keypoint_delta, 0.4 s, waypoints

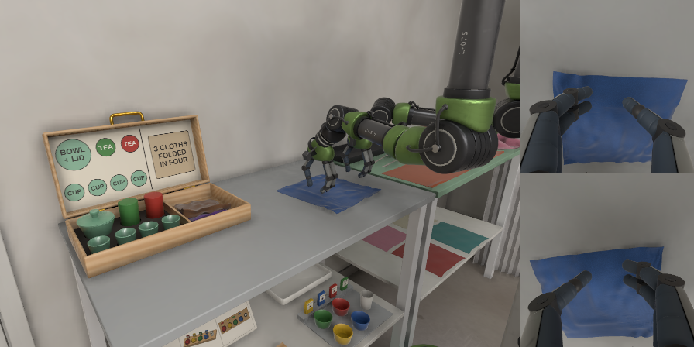R 340 380 1132, -3 100 4, 63 5 -78, 43, tips 0 -31 145, 12 29 147, -12 30 147. L 179 378 988, -3 100 4, -66 -5 75, 43, tips 0 31 146, 12 -29 147, -12 -29 147. Base. Camera 1290, 0 32 95, 100 1 0

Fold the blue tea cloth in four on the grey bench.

R482509521503503495510497489t500500500i500500500m500500500 L475510519505502496511497489t500500500i500500500m500500500 B500500500
